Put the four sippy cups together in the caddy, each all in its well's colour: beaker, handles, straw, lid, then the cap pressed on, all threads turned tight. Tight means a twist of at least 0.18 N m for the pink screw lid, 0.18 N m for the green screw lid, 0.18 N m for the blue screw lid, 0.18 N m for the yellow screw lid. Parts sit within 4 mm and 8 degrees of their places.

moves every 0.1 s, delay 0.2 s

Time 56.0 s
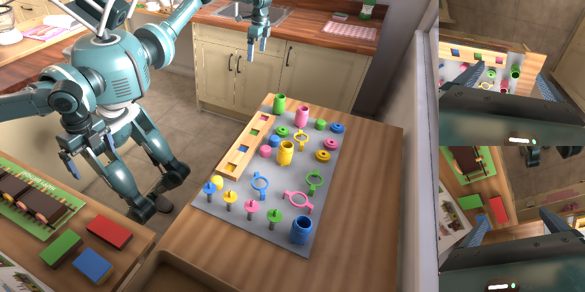C542 R414638384500600501549499587110e341592372 L539624530499600500549500587110e482573579

hold
R500497500 L500497500
R500490500e500490500 L500490500e500491500
R500482500e500482500 L500482500e500482500
R500479500e500478500 L500479500e500477500
R500482500e500481499 L500482500e500480500
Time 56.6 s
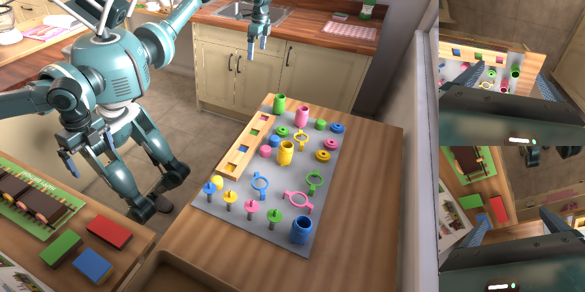C542 R414634384500600501549499587110e341588372 L539620530499600500549500587110e482569579

R500488500e500488499 L500488500e500487501
hold
hold
hold
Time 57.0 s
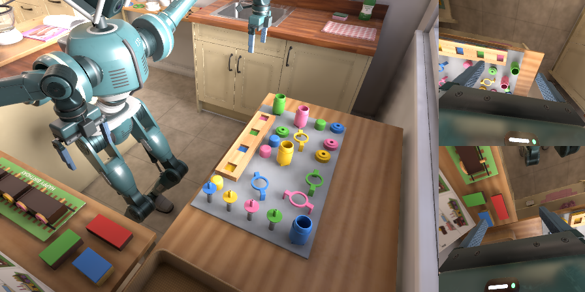C542 R414629384500600501549499587110e341583372 L539615530500600500549500587110e482564579

hold
hold
B501502501
B503505502
B506509503
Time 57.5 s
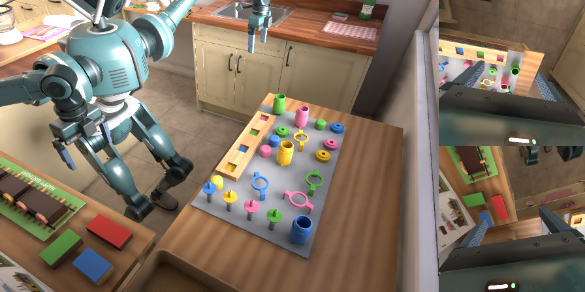C542 R414629384500600501549499587110e341583372 L539615530500600500549500587110e482564579

B508513504
B511516505
B513519506
B515523507
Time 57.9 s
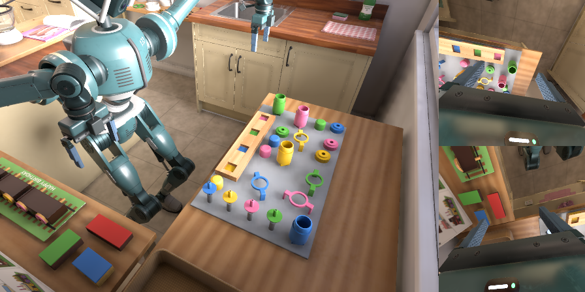C542 R421629387500600501548499588110e347583374 L543615534500600500548500588110e486564583

B516526508
B518529509
B520531510
B521534511
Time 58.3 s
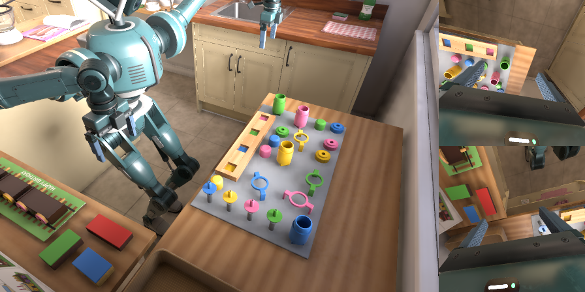C542 R436629395500600501546499589110e361583379 L555615545500600500546500589110e495564591

B522536511
B523537511
B525538512
B525539513
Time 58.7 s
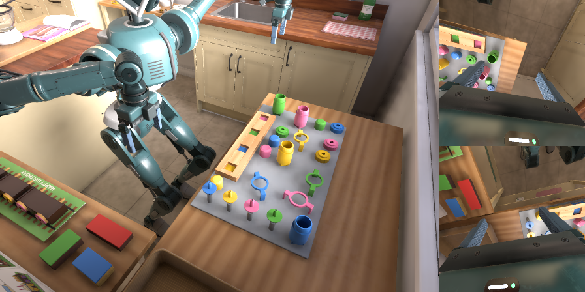C542 R452629403500600501543499590110e380583386 L567615557500600500543500590110e507564603

B526541513
B526541513
B526541513
B525541513
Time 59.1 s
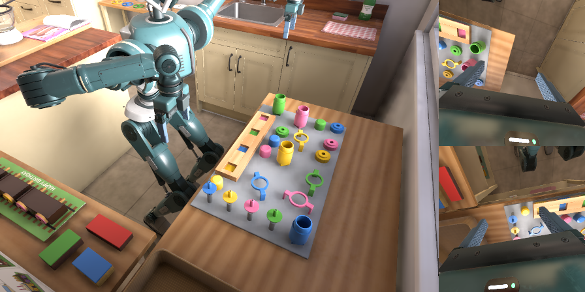C542 R473629415500600501540499592110e401583395 L582615573500600500540501592110e520564616

B525540512
B525539512
B524537512
B522536512
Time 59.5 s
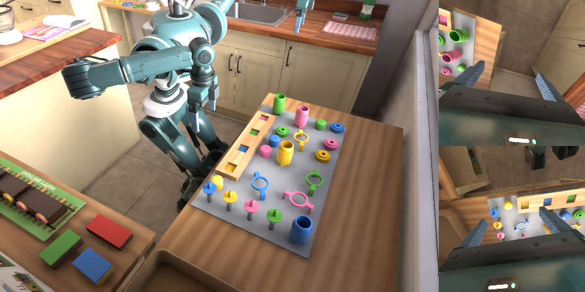C542 R493629427500600501536499593110e422583405 L596615589500600500537501593110e533564630

B521534511
B520531510
B518528509
B517526508
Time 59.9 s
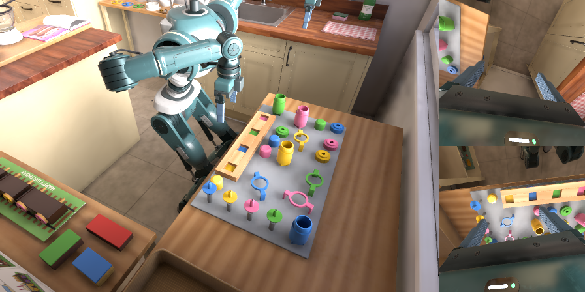C542 R510629439500600501533499594110e440583414 L608615604499600500534501594110e544564642

B515523507
B513520506
B510516505
B508512504
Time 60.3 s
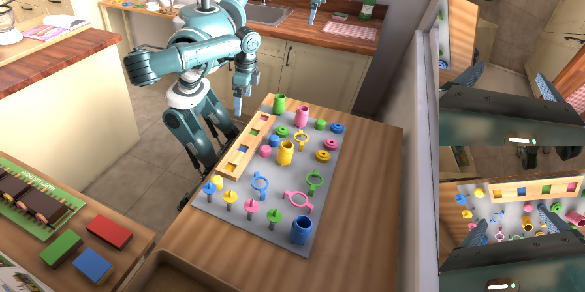C542 R522629447500600501531499595110e452583421 L616615614499600500532501595110e551564651

B505509503
B503505502
hold
hold
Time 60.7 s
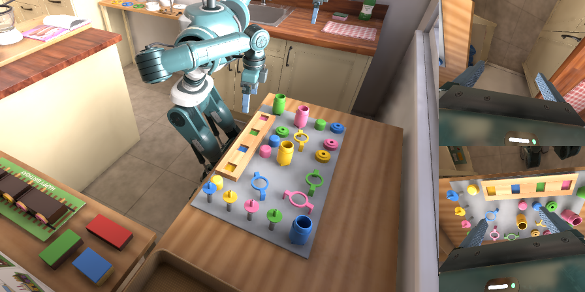C542 R527629450500600501531499595110e457583423 L619615618499600500531501595110e553564655

hold
hold
hold
hold
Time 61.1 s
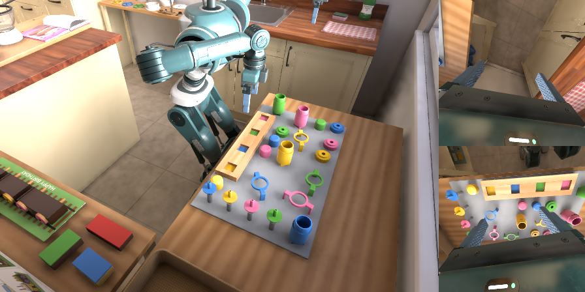C542 R526629450500600501530499595110e457583423 L619615618500600500531500595110e553564655

R501501499501501500500
R502502498502502499500
R503503497504503498500
R505504496506505497500e497517496
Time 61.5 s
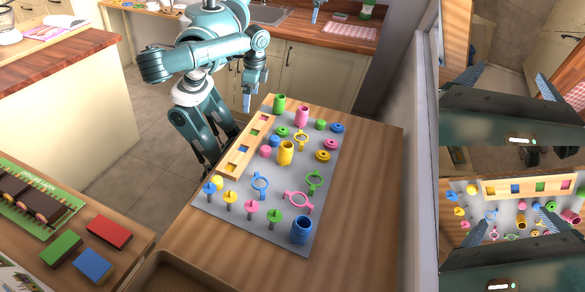C542 R527629450500600502532498595110e457584423 L619615618500600500531500595110e553564655

R507507496508507496500e497518497
R510509496510507496500e498525495
R513511497511507496500
R516513499512507496500e507535493
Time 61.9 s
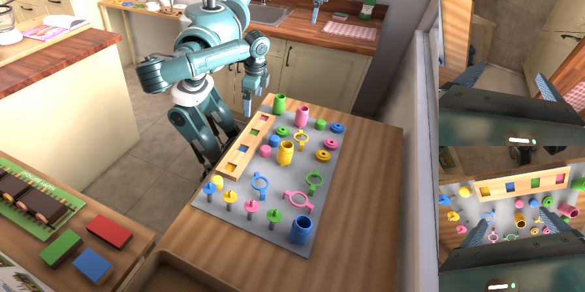C542 R530632448506599513539486591110e456592421 L619615618500600500531501595110e553564655

R520515502513507496500e512536494
R525517506514506497500e518539494
R529518511515504498500e523538495
R534517516514502498500e531536497
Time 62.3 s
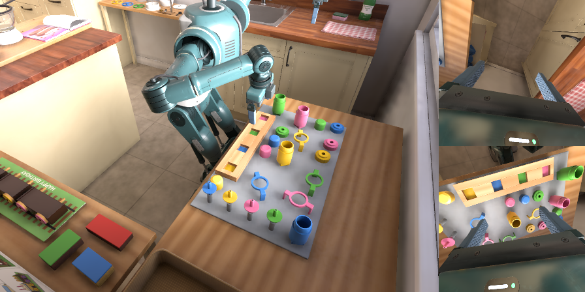C542 R540639450513593533547465581110e460608419 L619615618500600500531500595110e553564655

R537516522513500499500e539533499
R540515529511498501500e546528501
R542514535508496502500e553522504
R542511540505494502500e556514507
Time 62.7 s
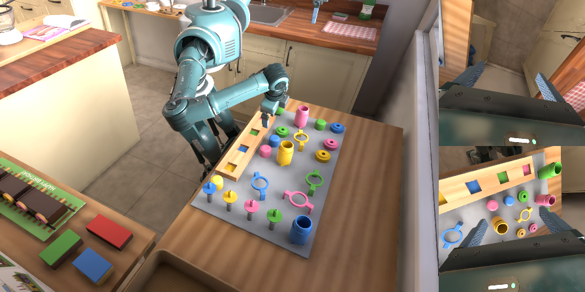C542 R555645460512586549546451574110e476622418 L619615618500600500531500595110e553564655

R540509544502493503500e558505510
R538507546499492503500e559497513
R535505545496492503500e557491516
R532503543492492502500e555483519
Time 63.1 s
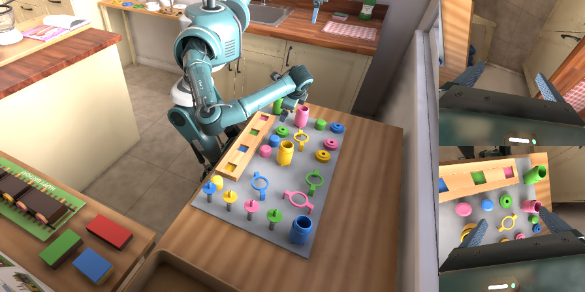C542 R572648478503586551540452578110e501625422 L619615618500600500531500595110e553564655

R529503540489492502500e551477521
R525502536487493501500e546472523
R522502530485494500500e540470524
R519500523484495499500e535468525
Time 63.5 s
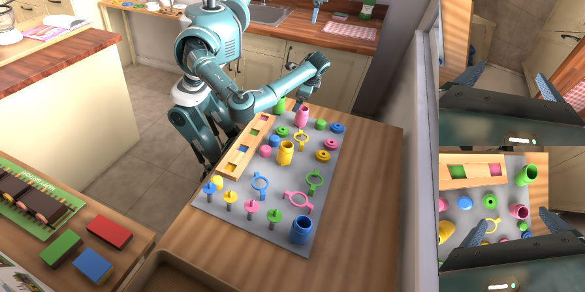C542 R583650494495593536532467589110e523616431 L619615618500600500531500595110e553564655

R517499517485496498500e528470524 Le500500500
R516498513485497497500e524471524
R514498509486498497500e518475521
R512498505488499497500e514476519
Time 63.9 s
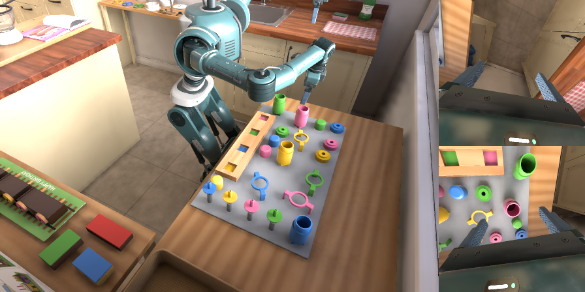C542 R589650500496598517527485595110e535603441 L619615618500600500531500595110e553564655

R510498503490499498500e510480516
R507497501493500498500e507485512
R504498501496500499500
R502499500498500499500
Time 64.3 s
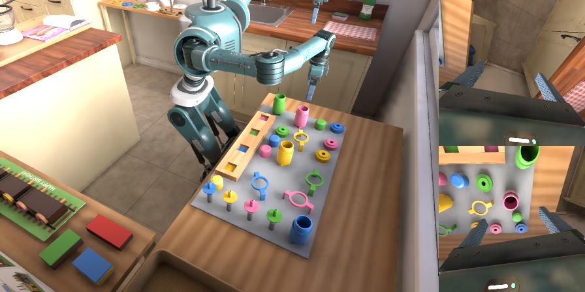C542 R594649502499600502525498597110e540595448 L619615618499600500531500595110e553564655

hold
hold
R500508500500500500460
R500518501500500500460
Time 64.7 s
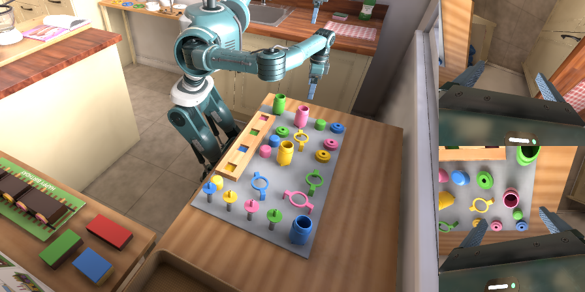C542 R594649502500600500525500597110e540594449 L619615618500600500531500595110e553564655

R499532501500500500460
R498539502501499500462
R498535501
R499524501
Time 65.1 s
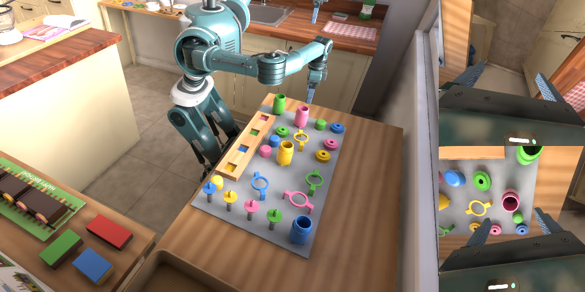C542 R594660503500600500525500597083e541600449 L619615618500600500531500595110e553564655

R500512501500500500500
hold
hold
hold
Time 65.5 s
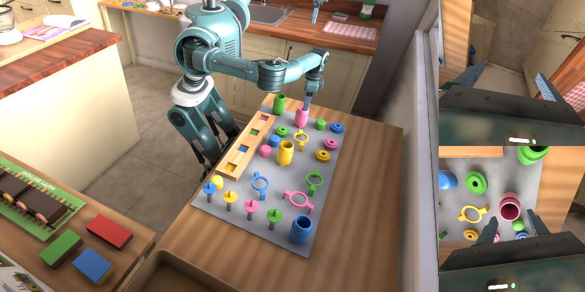C542 R593666503500600501524499597063e541603449 L619615618500600500531500595110e553564655

R497507499
R495516498499500500500
R496521498
R498519499500500500478
R500512500
